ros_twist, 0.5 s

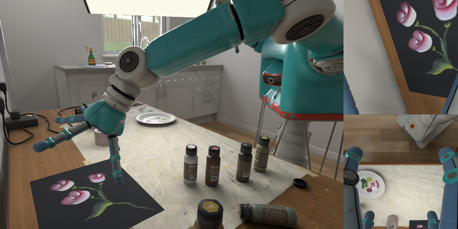R 338 -43 331, 0 0 -100, 0 100 0, 126, tips 0 -73 123, 72 0 123, 0 72 123, -72 0 123. L 634 569 109, 52 24 -82, -23 -88 -41, 126, tips 0 104 100, 104 0 100, 0 -104 100, -104 0 101. Camera 393 929 316, 14 -95 -28, -99 -16 2

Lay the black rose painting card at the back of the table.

right_twist: {linear: {x: 0.000, y: 0.000, z: 0.000}, angular: {x: 0.00, y: 0.00, z: 0.00}}
right_gripper: {position: 0.126}
right_thumb: {thumb_x: 0.000, thumb_y: 0.000, thumb_z: 0.000}
right_index: {index_x: 0.000, index_y: 0.000, index_z: 0.000}
right_middle: {middle_x: 0.000, middle_y: 0.000, middle_z: 0.000}
right_ring: {ring_x: 0.000, ring_y: 0.000, ring_z: 0.000}
left_twist: {linear: {x: -0.001, y: 0.001, z: 0.045}, angular: {x: 0.00, y: 0.00, z: 0.00}}
left_gripper: {position: 0.126}
left_thumb: {thumb_x: 0.000, thumb_y: 0.000, thumb_z: 0.000}
left_index: {index_x: 0.000, index_y: 0.000, index_z: 0.000}
left_middle: {middle_x: 0.000, middle_y: 0.000, middle_z: 0.000}
left_ring: {ring_x: 0.000, ring_y: 0.000, ring_z: 0.000}
